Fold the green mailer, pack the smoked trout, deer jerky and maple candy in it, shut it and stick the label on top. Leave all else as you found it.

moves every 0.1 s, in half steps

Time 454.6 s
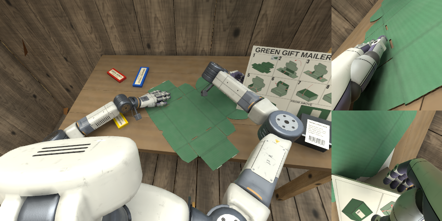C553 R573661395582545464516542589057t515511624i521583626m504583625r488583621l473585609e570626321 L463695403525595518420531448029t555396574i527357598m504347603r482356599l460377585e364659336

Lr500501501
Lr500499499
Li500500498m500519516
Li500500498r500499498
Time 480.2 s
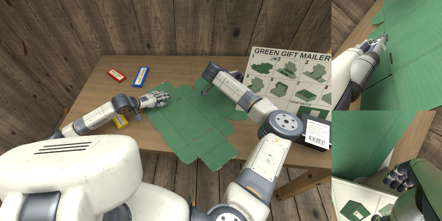C553 R573661396582545464516543589057t515511624i521583626m504583625r488583621l473585609e570626321 L463686394519597515423524441029t555396574i527357597m505347602r482355597l460377585e362658336

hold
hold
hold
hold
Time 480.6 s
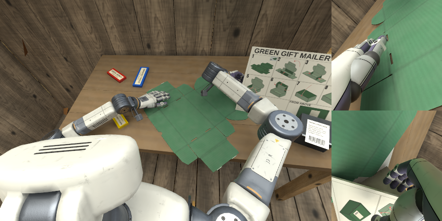C553 R573661396582545464516543589057t515511624i521583626m504583625r488583621l473585609e570626321 L463686394519597515423524441029t555396574i527357597m505347602r482355597l460377585e362658336

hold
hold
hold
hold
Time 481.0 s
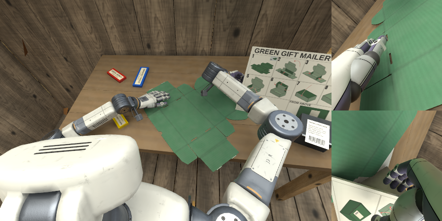C553 R573661396582545464516543589057t515511624i521583626m504583625r488583621l473585609e570626321 L463686394519597515423524441029t555396574i527357597m505347602r482355597l460377585e362658336

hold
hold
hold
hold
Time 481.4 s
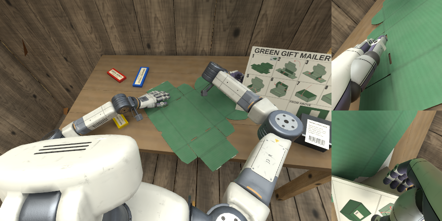C553 R573661396582545464516543589057t515511624i521583626m504583625r488583621l473585609e570626321 L463686394519597515423524441029t555396574i527357597m505347602r482355597l460377585e362658336

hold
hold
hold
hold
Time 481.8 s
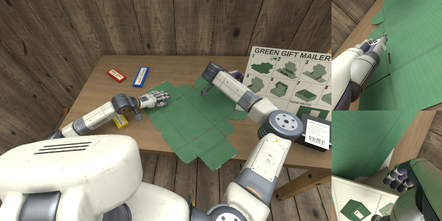C553 R573661396582545464516543589057t515511624i521583626m504583625r488583621l473585609e570626321 L463686394519597515423524441029t555396574i527357597m505347602r482355597l460377585e362658336

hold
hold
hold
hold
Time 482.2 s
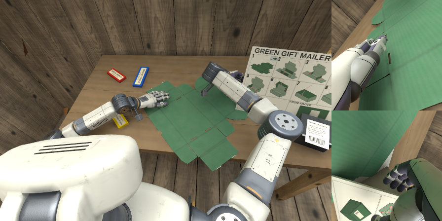C553 R573661396582545464516543589057t515511624i521583626m504583625r488583621l473585609e570626321 L463686394519597515423524441029t555396574i527357597m505347602r482355597l460377585e362658336

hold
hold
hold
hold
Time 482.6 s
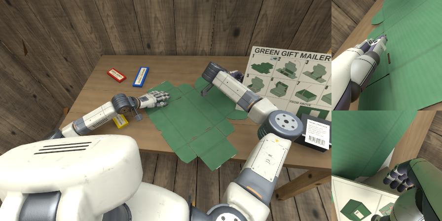C553 R573661396582545464516543589057t515511624i521583626m504583625r488583621l473585609e570626321 L463686394519597515423524441029t555396574i527357597m505347602r482355597l460377585e362658336

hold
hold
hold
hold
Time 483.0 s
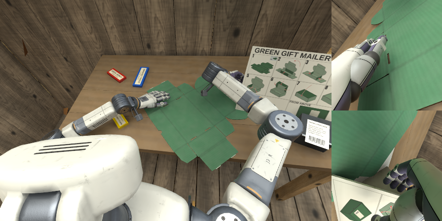C553 R573661396582545464516543589057t515511624i521583626m504583625r488583621l473585609e570626321 L463686394519597515423524441029t555396574i527357597m505347602r482355597l460377585e362658336

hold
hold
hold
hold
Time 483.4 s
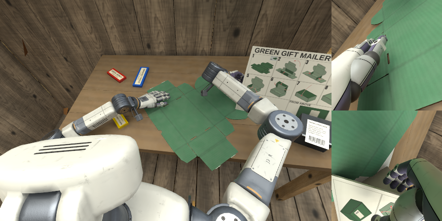C553 R573661396582545464516543589057t515511624i521583626m504583625r488583621l473585609e570626321 L463686394519597515423524441029t555396574i527357597m505347602r482355597l460377585e362658336

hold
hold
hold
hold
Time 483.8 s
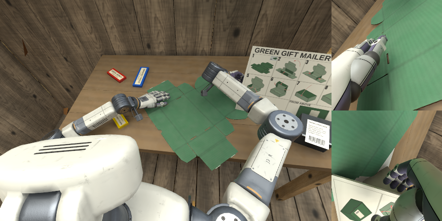C553 R573661396582545464516543589057t515511624i521583626m504583625r488583621l473585609e570626321 L463686394519597515423524441029t555396574i527357597m505347602r482355597l460377585e362658336

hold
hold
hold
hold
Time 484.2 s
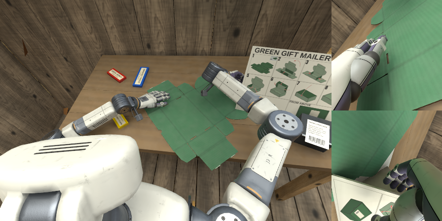C553 R573661396582545464516543589057t515511624i521583626m504583625r488583621l473585609e570626321 L463686394519597515423524441029t555396574i527357597m505347602r482355597l460377585e362658336

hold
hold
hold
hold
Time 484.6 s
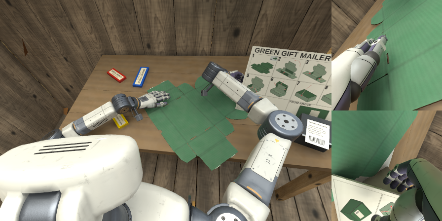C553 R573661396582545464516543589057t515511624i521583626m504583625r488583621l473585609e570626321 L463686394519597515423524441029t555396574i527357597m505347602r482355597l460377585e362658336

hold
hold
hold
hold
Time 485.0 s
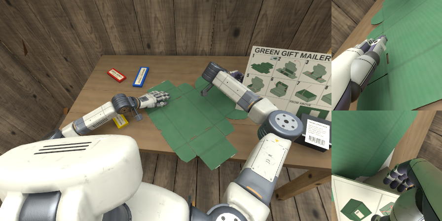C553 R573661396582545464516543589057t515511624i521583626m504583625r488583621l473585609e570626321 L463686394519597515423524441029t555396574i527357597m505347602r482355597l460377585e362658336

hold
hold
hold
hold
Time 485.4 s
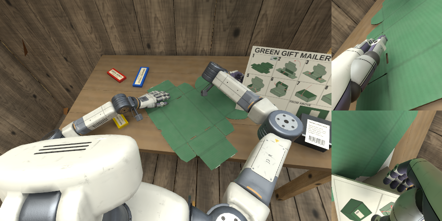C553 R573661396582545464516543589057t515511624i521583626m504583625r488583621l473585609e570626321 L463686394519597515423524441029t555396574i527357597m505347602r482355597l460377585e362658336

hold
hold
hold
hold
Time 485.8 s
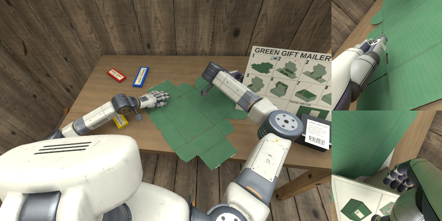C553 R573661396582545464516543589057t515511624i521583626m504583625r488583621l473585609e570626321 L463686394519597515423524441029t555396574i527357597m505347602r482355597l460377585e362658336

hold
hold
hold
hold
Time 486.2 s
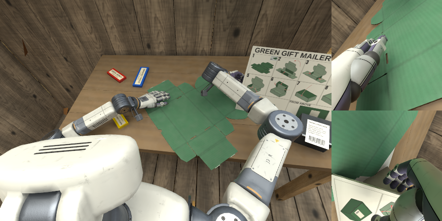C553 R573661396582545464516543589057t515511624i521583626m504583625r488583621l473585609e570626321 L463686394519597515423524441029t555396574i527357597m505347602r482355597l460377585e362658336

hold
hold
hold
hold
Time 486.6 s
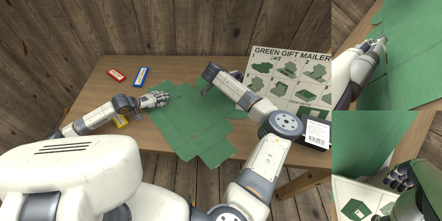C553 R573661396582545464516543589057t515511624i521583626m504583625r488583621l473585609e570626321 L463686394519597515423524441029t555396574i527357597m505347602r482355597l460377585e362658336

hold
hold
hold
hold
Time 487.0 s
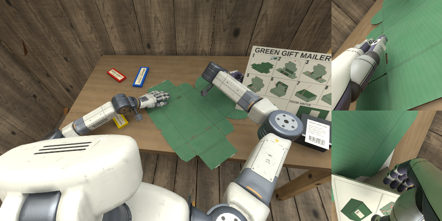C553 R573661396582545464516543589057t515511624i521583626m504583625r488583621l473585609e570626321 L463686394519597515423524441029t555396574i527357597m505347602r482355597l460377585e362658336

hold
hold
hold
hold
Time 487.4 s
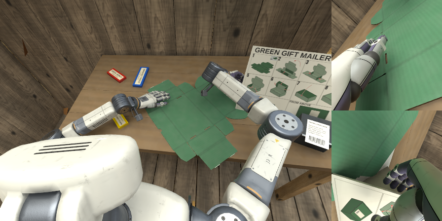C553 R573661396582545464516543589057t515511624i521583626m504583625r488583621l473585609e570626321 L463686394519597515423524441029t555396574i527357597m505347602r482355597l460377585e362658336

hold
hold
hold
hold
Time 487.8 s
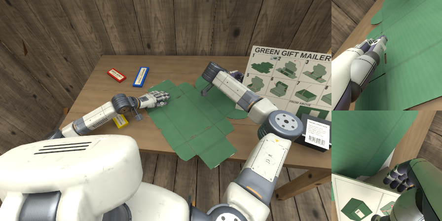C553 R573661396582545464516543589057t515511624i521583626m504583625r488583621l473585609e570626321 L463686394519597515423524441029t555396574i527357597m505347602r482355597l460377585e362658336

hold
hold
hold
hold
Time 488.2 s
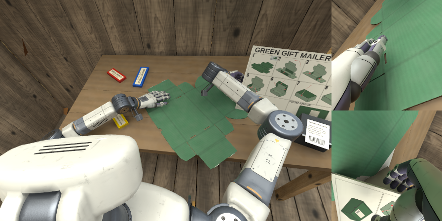C553 R573661396582545464516543589057t515511624i521583626m504583625r488583621l473585609e570626321 L463686394519597515423524441029t555396574i527357597m505347602r482355597l460377585e362658336

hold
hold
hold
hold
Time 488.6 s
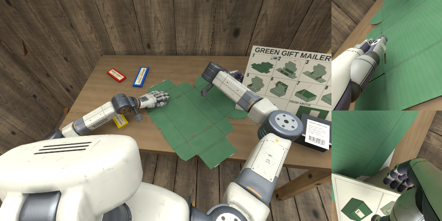C553 R573661396582545464516543589057t515511624i521583626m504583625r488583621l473585609e570626321 L463686394519597515423524441029t555396574i527357597m505347602r482355597l460377585e362658336

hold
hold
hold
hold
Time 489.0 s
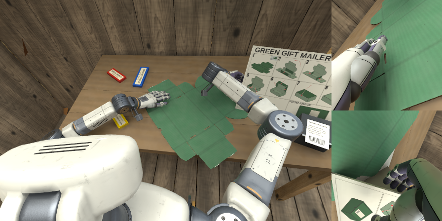C553 R573661396582545464516543589057t515511624i521583626m504583625r488583621l473585609e570626321 L463686394519597515423524441029t555396574i527357597m505347602r482355597l460377585e362658336

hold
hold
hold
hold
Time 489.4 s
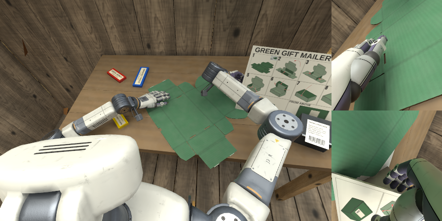C553 R573661396582545464516543589057t515511624i521583626m504583625r488583621l473585609e570626321 L463686394519597515423524441029t555396574i527357597m505347602r482355597l460377585e362658336

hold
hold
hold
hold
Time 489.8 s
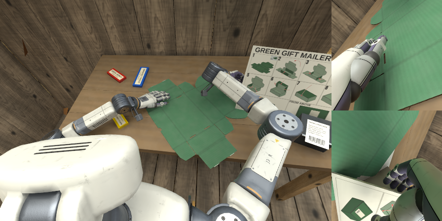C553 R573661396582545464516543589057t515511624i521583626m504583625r488583621l473585609e570626321 L463686394519597515423524441029t555396574i527357597m505347602r482355597l460377585e362658336

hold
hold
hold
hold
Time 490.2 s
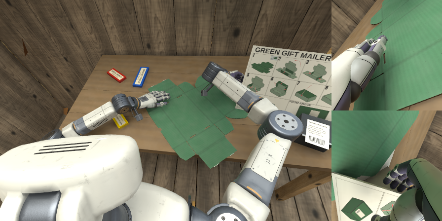C553 R573661396582545464516543589057t515511624i521583626m504583625r488583621l473585609e570626321 L463686394519597515423524441029t555396574i527357597m505347602r482355597l460377585e362658336

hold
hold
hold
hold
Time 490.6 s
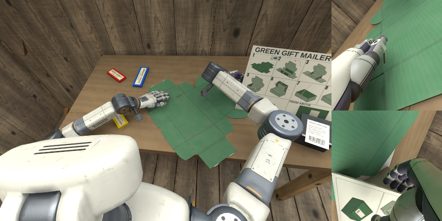C553 R573661396582545464516543589057t515511624i521583626m504583625r488583621l473585609e570626321 L463686394519597515423524441029t555396574i527357597m505347602r482355597l460377585e362658336

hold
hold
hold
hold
